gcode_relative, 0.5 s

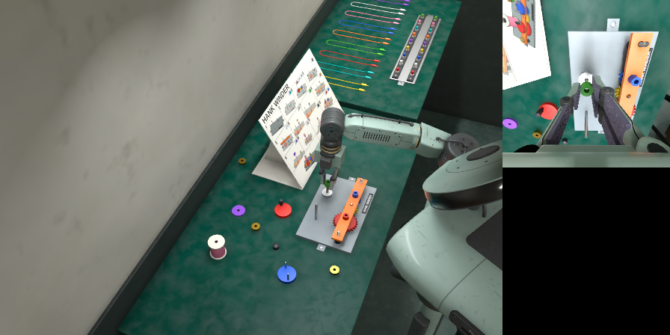R 660 -103 89, 0 1 -100, -89 -46 0, 19. Base. Camera -140 713 1361, 57 -38 -73, -60 -80 -6

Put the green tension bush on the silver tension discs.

G91 G1 X0.0 Y0.2 Z-10.9 A0.0 B0.0 C0.0 S0.0
